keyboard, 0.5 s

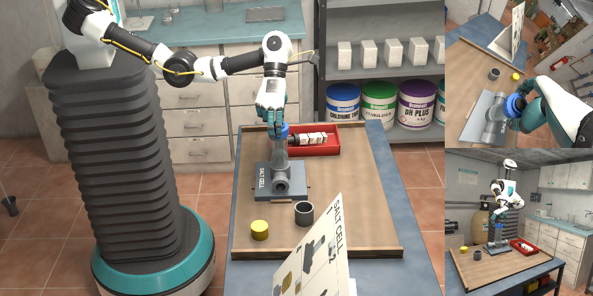R 81 742 1187, 0 100 -1, -27 0 -96, 54, tips 16 11 124, 24 80 125, 6 80 126, -10 43 56, -22 42 51. Base. Camera 949, -6 56 83, 100 10 0

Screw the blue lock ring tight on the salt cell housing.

> s1 q48 z11 thumb 0 -4 0 index 0 6 0 middle 0 6 0 ring 1 -3 7 little 0 -2 5
